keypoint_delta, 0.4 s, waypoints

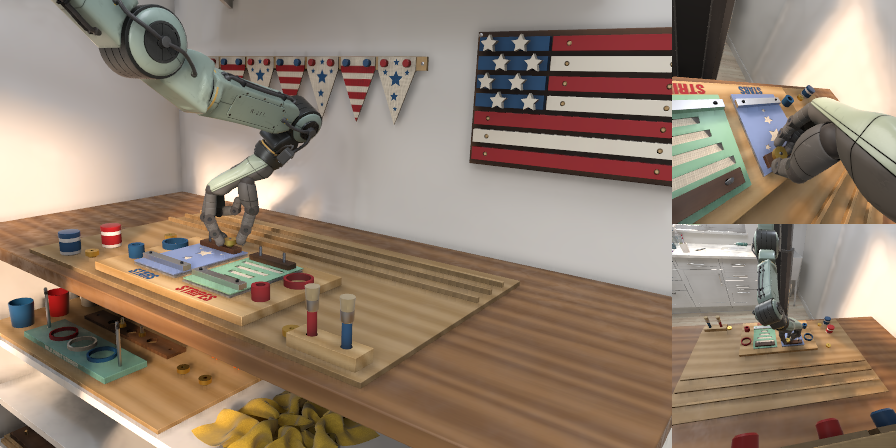R -200 314 1134, -3 100 0, -100 -3 4, 18, tips 19 36 149, 31 73 150, 8 73 150, -13 48 79. Base. Camera 380, 0 24 97, 100 -2 0

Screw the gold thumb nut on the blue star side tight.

R499499498484499494520500510t502514497i498491498m499495498r500500494 B500500500
